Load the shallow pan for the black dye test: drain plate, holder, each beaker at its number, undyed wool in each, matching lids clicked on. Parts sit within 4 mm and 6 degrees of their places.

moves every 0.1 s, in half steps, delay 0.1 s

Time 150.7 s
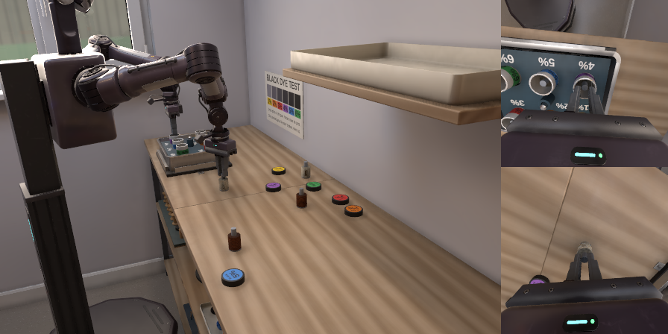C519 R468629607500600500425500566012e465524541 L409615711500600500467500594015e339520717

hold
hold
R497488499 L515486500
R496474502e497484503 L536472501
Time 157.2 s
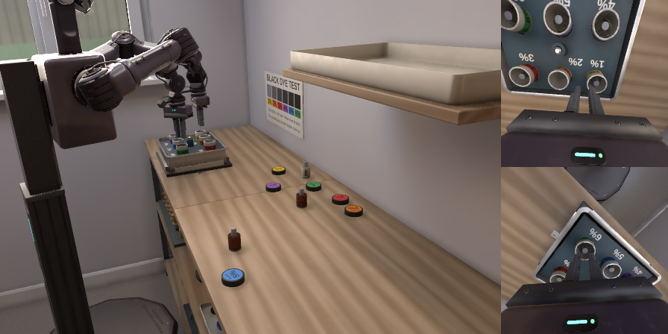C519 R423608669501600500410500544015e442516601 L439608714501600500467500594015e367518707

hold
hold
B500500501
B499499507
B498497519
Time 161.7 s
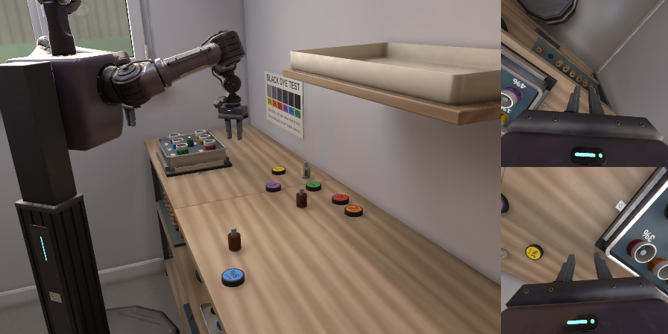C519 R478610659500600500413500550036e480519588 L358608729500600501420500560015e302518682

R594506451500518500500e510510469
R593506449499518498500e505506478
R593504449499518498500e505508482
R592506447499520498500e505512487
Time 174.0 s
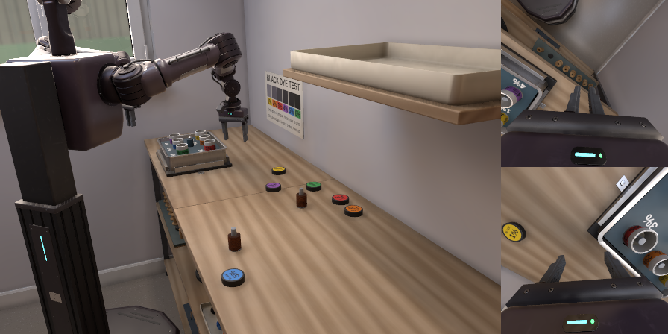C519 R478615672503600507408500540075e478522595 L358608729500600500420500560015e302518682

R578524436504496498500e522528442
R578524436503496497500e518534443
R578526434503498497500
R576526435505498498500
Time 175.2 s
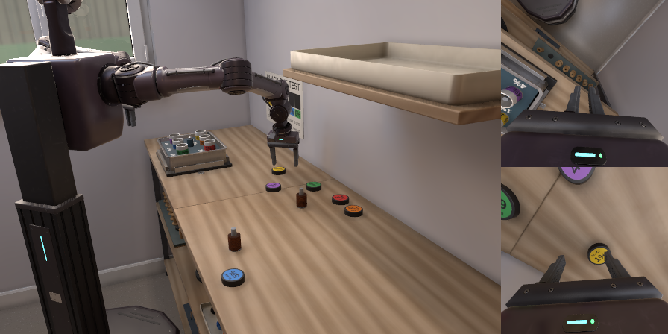C519 R525632635506598516406500535075e486537563 L358608728500600501420500560015e302518682

hold
R497498499
hold
R496498500
hold
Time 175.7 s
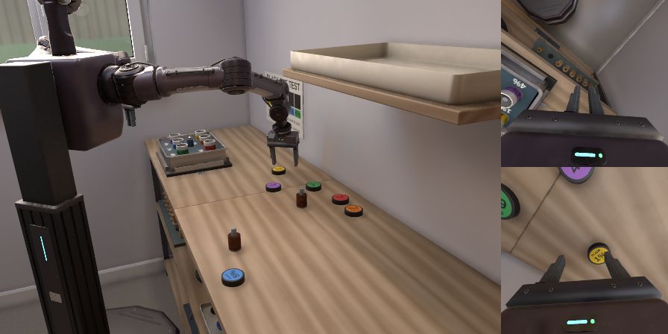C519 R525632636506598516407500536075e486537563 L358608729500600501420500560015e302518682

R496496500
hold
hold
R497498499 B500500499
B502503490
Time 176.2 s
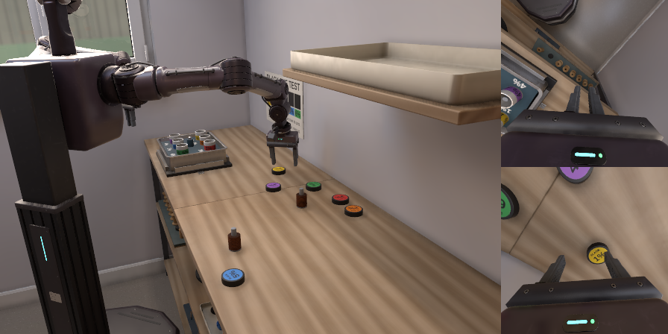C519 R525631636506598516407500536075e486537563 L358608729500600501420500560015e302518682

B507509475
B511514459
B514518446
B517520438
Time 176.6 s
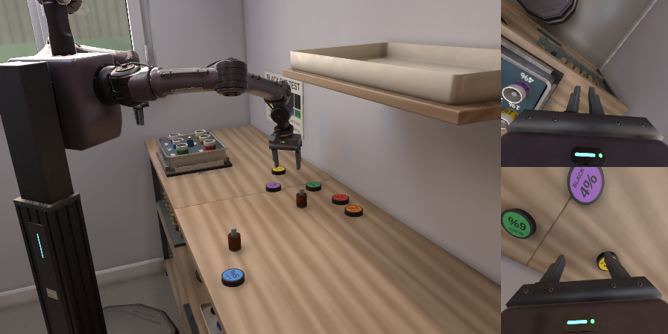C519 R527631624508598516410500544075e483537558 L370608732500600501426500567015e308518689

B518521435
B516520439
B514518447
B511513460
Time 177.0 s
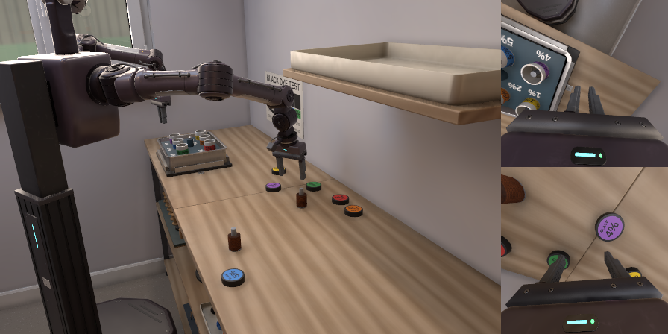C519 R529632600510599514420500561075e472537543 L396608737500600500440500580015e326518706

B506508475
hold
L497498497
hold
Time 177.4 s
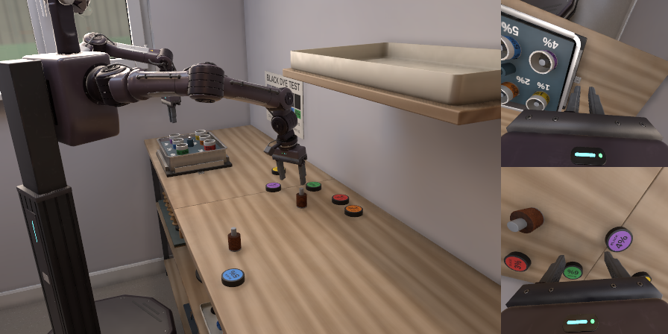C519 R528632593511598513424500565075e467537537 L404608737500600500445500584015e335518712

hold
hold
hold
hold
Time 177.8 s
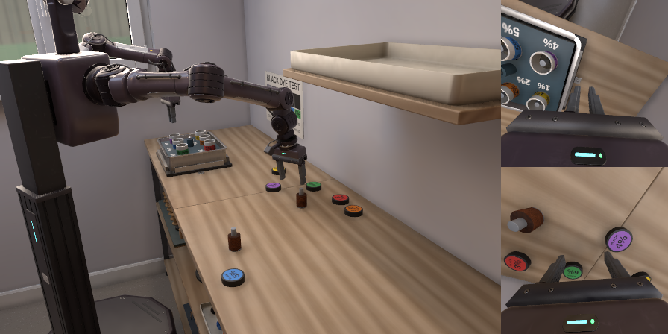C519 R529632592511598513424500565075e467537538 L404608737500600500445500584015e335518712

hold
R516486506 L478498514
R537478514 L460498533
R557484524 L447500548
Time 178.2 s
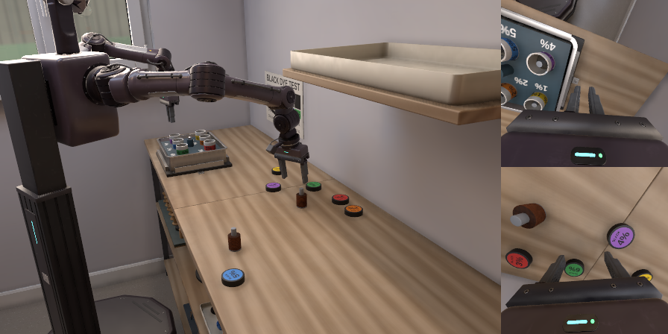C519 R532630593511598513424500565075e467536539 L401608739500600501445500584015e334518712

R572496529 L443500553
R562508525 L449500543
R542514514 L463500530
R519508502 L479498512
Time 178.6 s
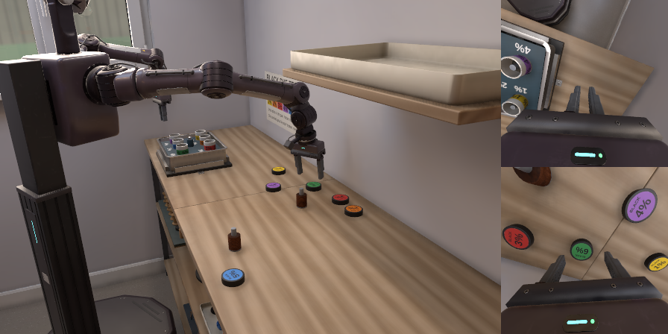C519 R546630599511599513424500565075e472538557 L390609749501600500445500584015e326518714

L491496500
R497498497
hold
hold
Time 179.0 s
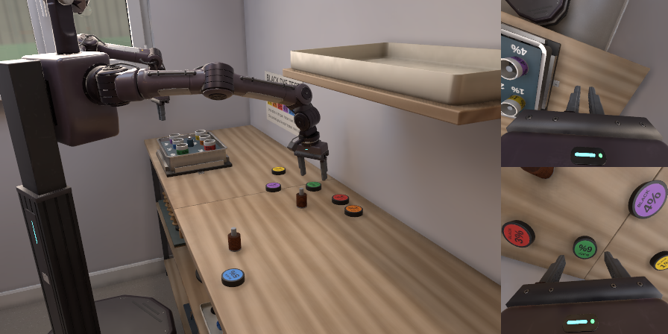C519 R547631599511598513424500565075e473539561 L389608750501600501445500584015e325518714

hold
hold
L496500500
R493494499
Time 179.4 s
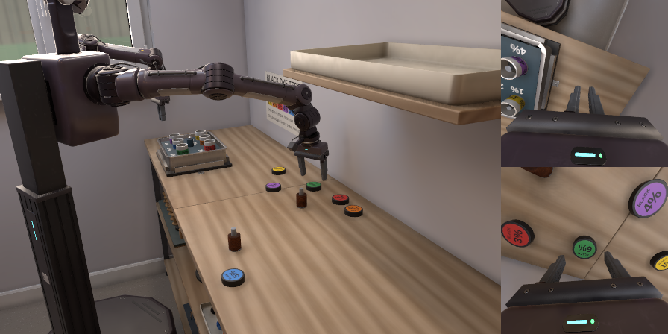C519 R547631599511598513424500565075e473539562 L389608750500600500445500584015e325519714

L496500500
hold
R497498499
hold
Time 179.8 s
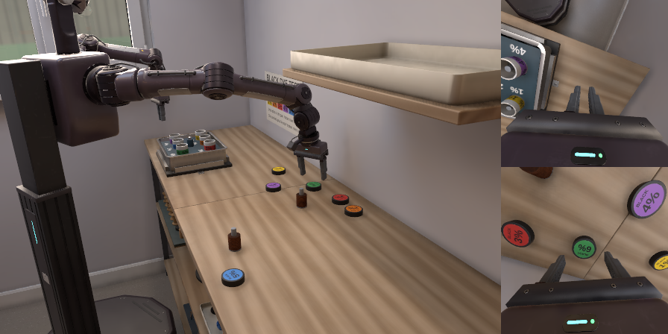C519 R547631599511598513424500565075e473539561 L389608750500600500445500584015e325519714

R496506500
R496520500
R496530500
R496536500
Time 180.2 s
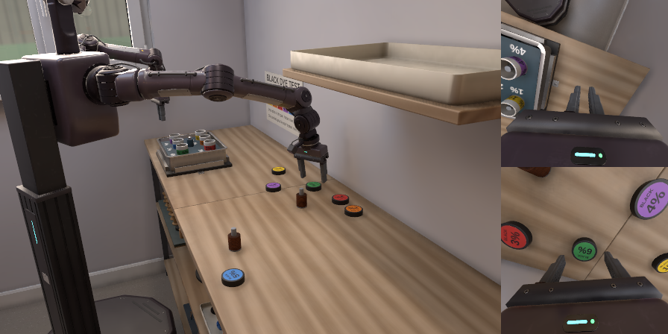C519 R547634599511598513424500565075e473540562 L389608750500600500445500584015e325519715

R497532499
R496520500
R496506500
hold
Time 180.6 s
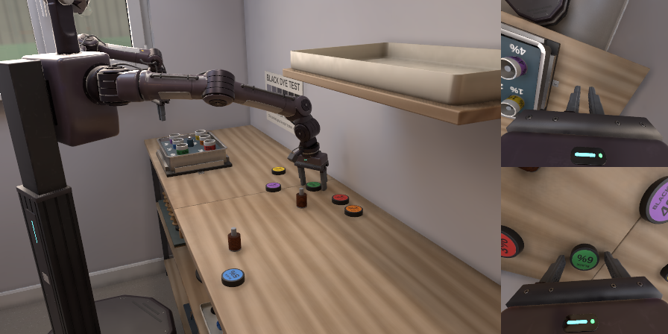C519 R547641600511598513424500565075e473544564 L389608750500600500445500584015e325519715

hold
hold
R496498500500500500460
R496498500500500500460
R496498500500500500460
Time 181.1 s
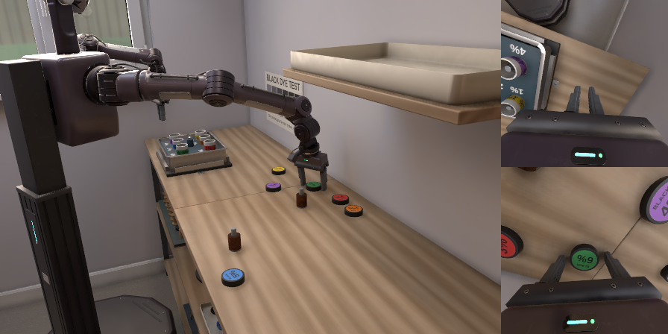C519 R547641600511598513424500565075e473545564 L389608750500600500445500584015e325519715

hold
R495496498500500500460
R495496498500500500460
R497498499500500500490
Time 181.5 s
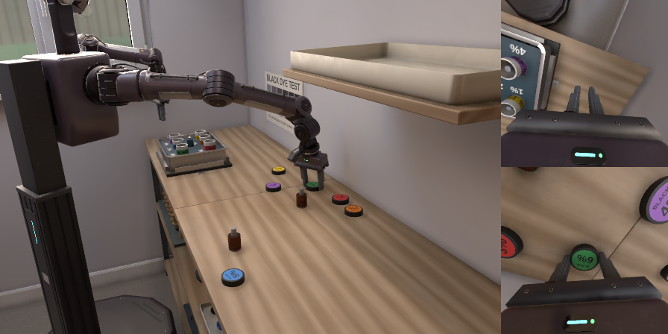C519 R547641600511598513424500565053e473545565 L389608750500600500445500584015e325519714

R496498500500500500490
R495494498500500500490
R497484497
R492474501
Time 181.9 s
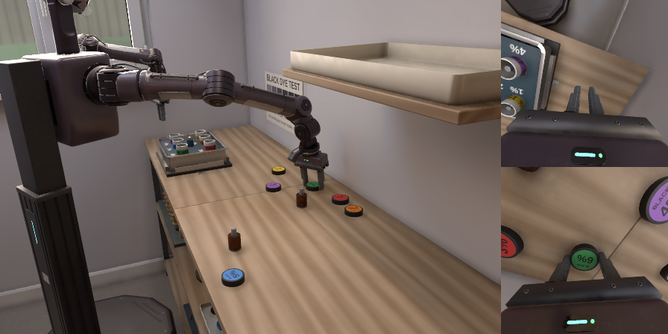C519 R547640599511599513424500565053e473545565 L389608750500600500445500584015e325519714

R474462514499496498500
R450454525499494498500e497460460
R429454537500492500500
R413460546501490502500
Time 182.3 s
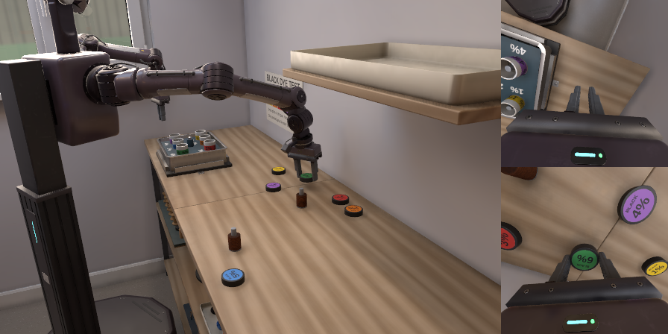C519 R540632604511598513422500563053e472539558 L389608750500600500445500584015e325518715

R409466550501488502500
R409468552500488500500
R408472553500488500500
R407472551501490502500e499486503
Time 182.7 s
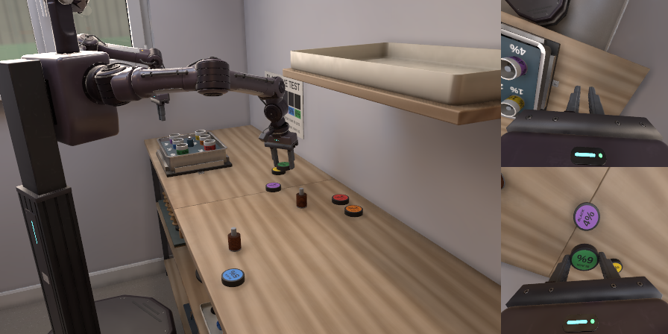C519 R520625615510598514417501556053e470535548 L389608750500600500445500584015e325518715

R407474551501490502500
R407474551500488500500
R407476551500488500500
R408478553500490500500
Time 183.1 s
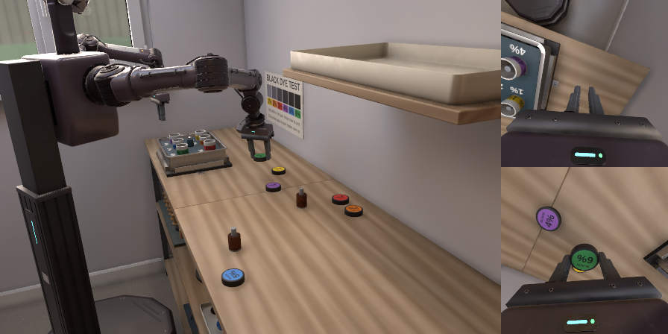C519 R500620626509598515413500549053e470532548 L389608750500600500445500584015e325519714

R406480554501490502500
R407480551499488503500e507486545
R407480551500488500500e506482552
R407480551500490500500e504480557
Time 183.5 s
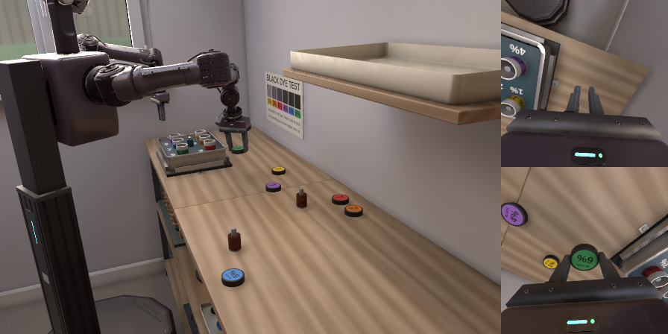C519 R479615638507599516409500541053e471530554 L389608750500600500445500584015e325519714

R407482551501488502500
R407484551500488500500
R407484551500490500500
R407486551501490502500
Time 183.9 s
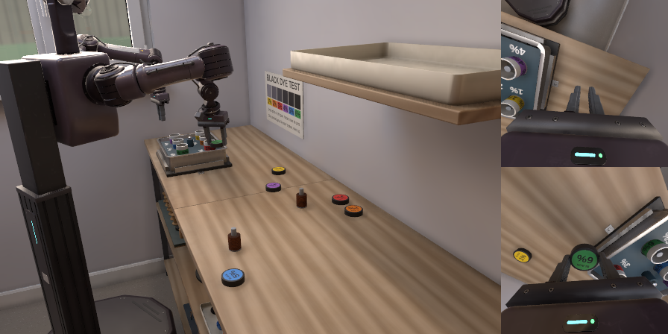C519 R459612650506599516406501533053e472527567 L389608750500600500445500584015e325519714

R405488552501488502500e486482581
R407490551500488500500e476468588
R407492551500488500500e470472588
R410498550500490500500e469486582
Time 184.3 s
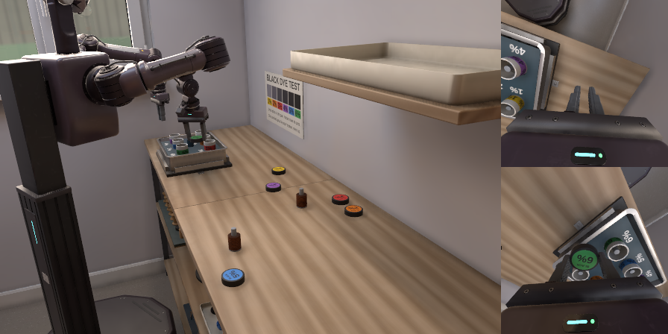C519 R438609662505599516403500525053e468522585 L389608751501600500445500584015e325519714

R428508539503492501500e471504571
R449516528503494501500e480510549
R475514512
R493508499500498500500
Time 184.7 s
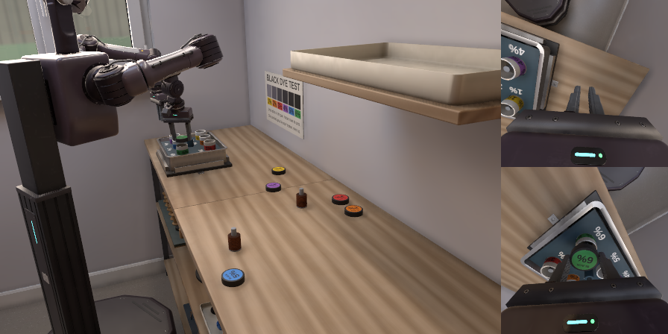C519 R424612670504598517402500519053e462521600 L388609751501600500445500584015e325519715

hold
hold
hold
hold
hold
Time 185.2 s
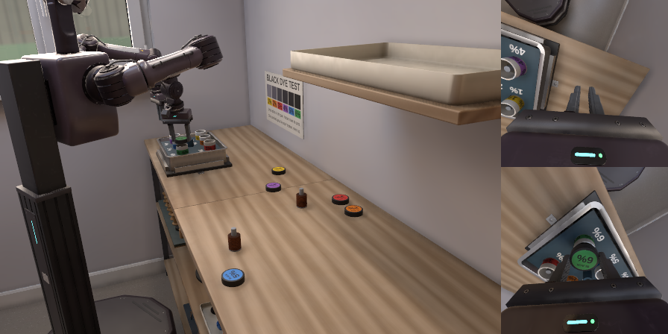C519 R423613670503599517402500519053e462522601 L388609751501600500445500584015e325519715

R503500497
R505500496
hold
hold
R500500496
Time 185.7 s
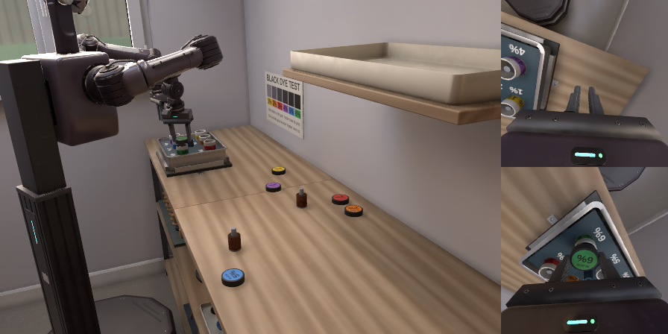C519 R424613670503599517402500519053e462522601 L388609751501600500445500584015e325519715

R498504495
R498510495
R498520496
R498530496
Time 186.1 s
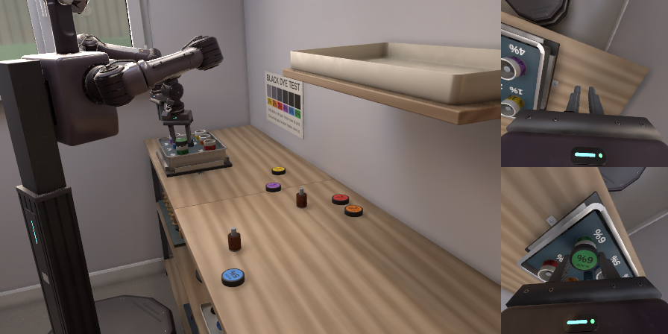C519 R424615670504598517402500519053e462523601 L388608751501600500445500584015e325519715

R500528496
R503524497
R501518497
R502522495
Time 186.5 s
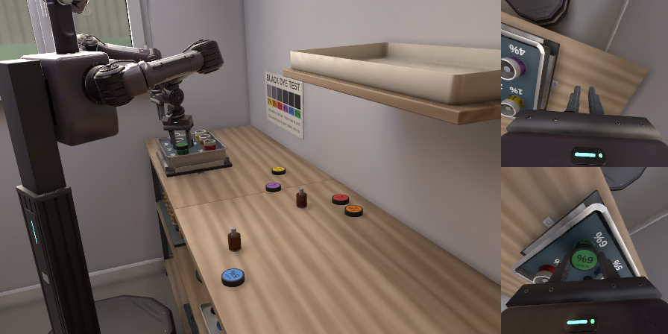C519 R423619670503598518402500519053e463526602 L388608751501600500445500584015e325519715

hold
R502518495
R502500495
R501482493
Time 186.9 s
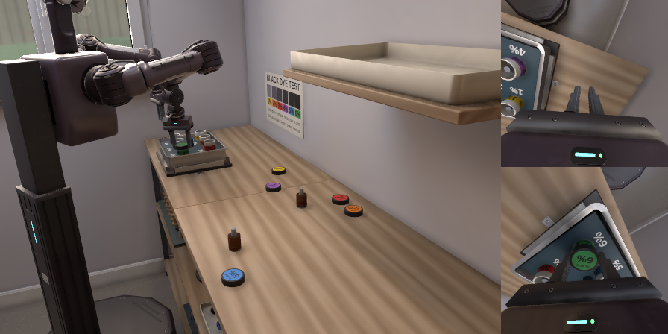C519 R423619670503598518402500519053e463526602 L388609750501600500445500584015e326519715

R500478496
R499484494 L498494495500500500500
hold
R500496496
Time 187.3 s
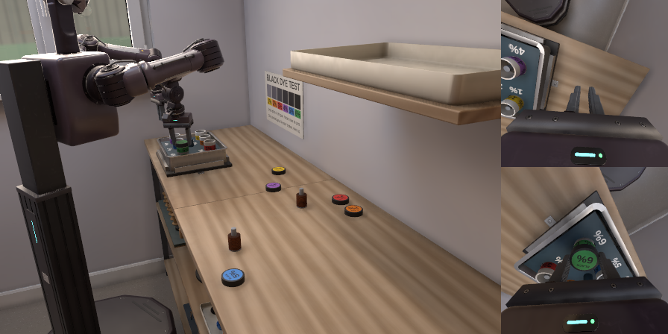C519 R424616670503598517402500519053e463525601 L388608751501600500445500584015e325519715

hold
hold
R501508497
R499516498
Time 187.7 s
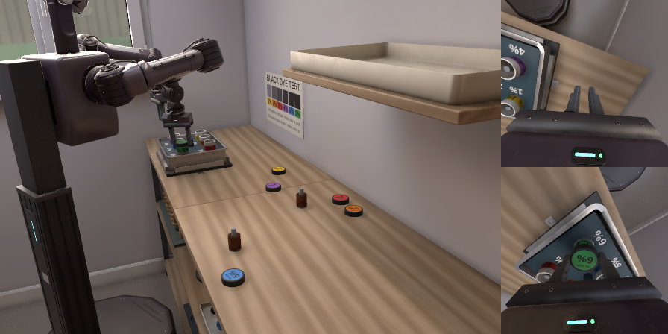C519 R424616670503598517402500519053e463525601 L388609751500600500445500584015e325519714

R499512498
hold
Re498492501 L498498496
hold
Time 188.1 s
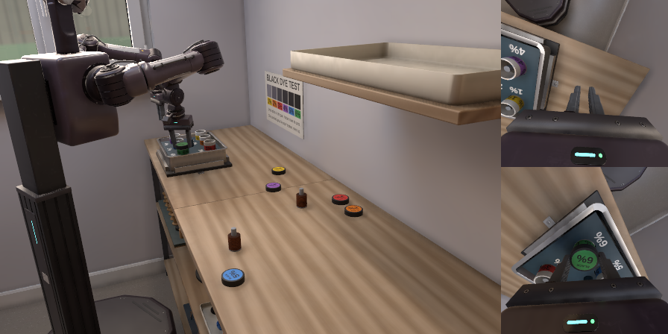C519 R424619670503599517402500519053e463526602 L389609751500600500445500584015e325519714

hold
hold
R499500498500500500522
hold
hold
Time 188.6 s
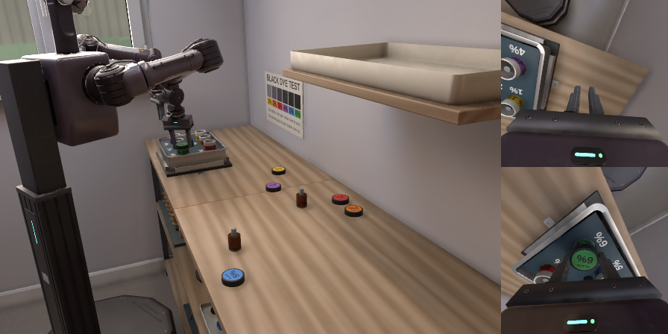C519 R424619670503599517402500519053e462525602 L388608751500600500445500584015e325519714

hold
hold
R501498497
R501492497
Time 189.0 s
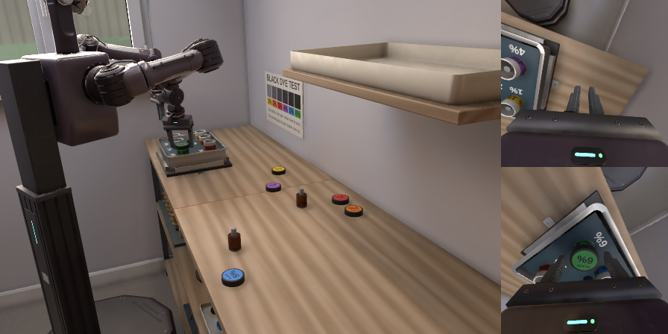C519 R424619670503599517402500519075e462525602 L388608751500600500445500584015e325519715

R501476497
R506462493500502500500
R526464479502506499500
R550474464503510501500
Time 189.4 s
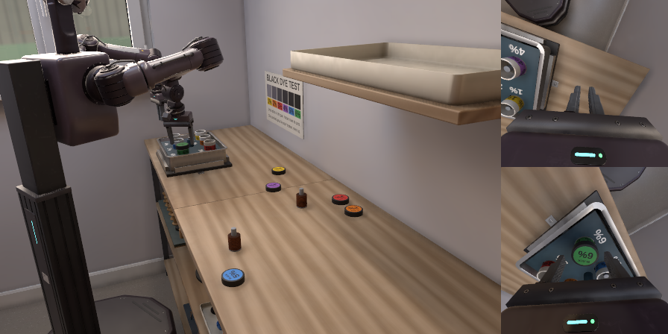C519 R424614670504599517402500519075e462523601 L388609751500600500445500584015e325519715

R574482455503514501500
R589490449502518499500e526502422
R593498449504518498500e520502423
R593500453504518498500e516508425
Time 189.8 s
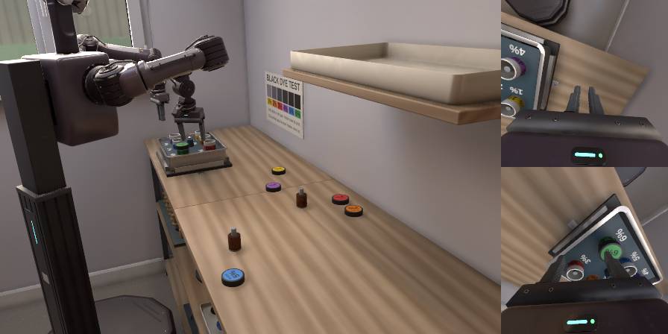C519 R440610661505598518405500530075e468522585 L389608750500600500445500584015e325519714

R594500455502518499500e511510431
R595502452501518497500e507514438
R593504453503516497500e503512439
R593506453504516498500e500512443
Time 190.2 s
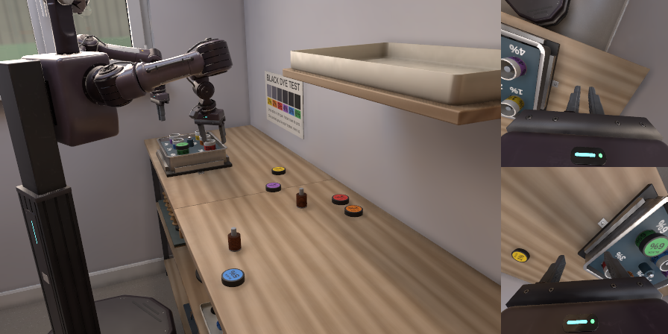C519 R458610652508598519409500541075e471524568 L388609750500600500445500584015e325519714

R593504453502518499500e499514450
R591506450501518497500e498516457
R589508449503518497500e495512456
R588508447503518497500
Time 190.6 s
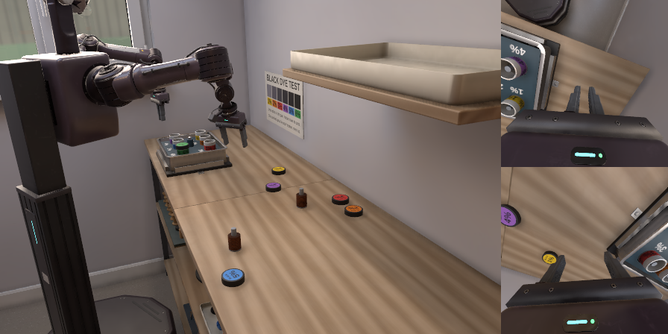C519 R482612641512597520416500554075e471527555 L389608750500600500445500584015e325519714

R586506443501518497500
R585508440501518497500
R581508437503518497500
R578508436503518497500
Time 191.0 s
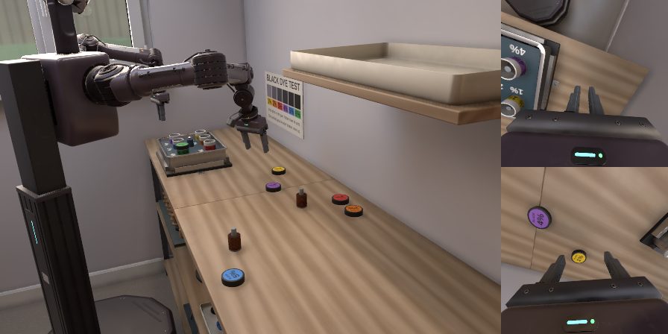C519 R502614628517597519424500565075e469530545 L389608750500600500445500584015e325519714

R578510434501518497500e494504481
R576510430501518497500e494504483
R573508429503518497500e495508485
R572512426501518497500e496504491
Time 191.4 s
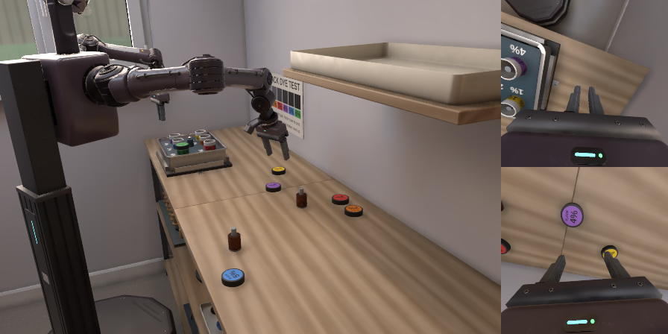C519 R518617615520596518433500574075e467533539 L389608750500600500445500584015e325519715

R571514424501518497500 Le512500497
R570512426503518497500
R567514425503518497500
R566514424500518496500
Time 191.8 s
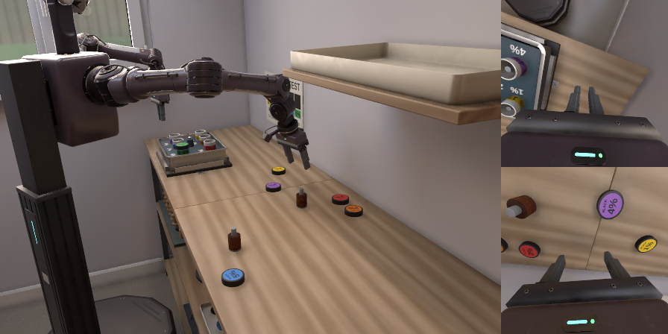C519 R537620597525595517445499584075e466534536 L389608750500600500445500584015e326518714

R567516425500518496500
R569518429501516497500
R570520431501516497500
R565524435500516496500
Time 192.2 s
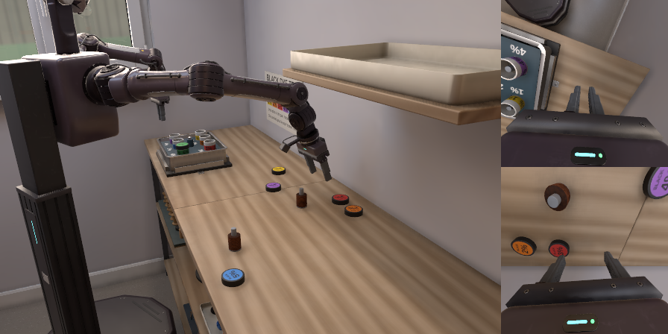C519 R553624580529595514457499590075e468536539 L389608750500600500445500584015e326518714

R550526451500514496500
R531524471501510497500
R512512488
R501500497499502498500
